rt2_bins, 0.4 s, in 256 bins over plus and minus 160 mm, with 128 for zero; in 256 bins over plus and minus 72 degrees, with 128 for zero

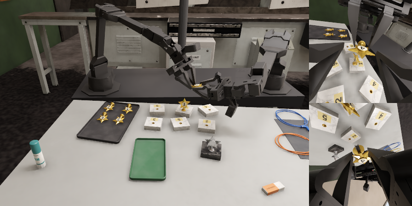R 384 -25 149, 38 52 -76, -81 59 1, 30. L 405 0 148, -56 -79 -24, -82 58 0, 66. Camera 1206 -180 526, -87 0 -49, 1 100 0

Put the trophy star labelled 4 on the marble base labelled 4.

0 128 128 128 128 128 128 176 128 127 128 128 128 128 71
